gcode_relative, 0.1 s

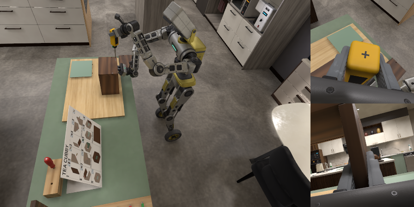R 583 -119 1015, 87 -11 47, -12 -99 -1, 16. L 562 -42 1349, 47 -69 -56, -83 -56 -1, 42. Base. Camera 709 1097 2019, -27 -58 -77, -95 30 11

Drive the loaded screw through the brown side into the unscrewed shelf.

T1 G91 G1 X0.0 Y0.0 Z0.0 A0.0 B0.0 C0.0 S0.8
T2 G91 G1 X5.5 Y-20.9 Z4.3 A0.3 B0.5 C1.8 S31.9
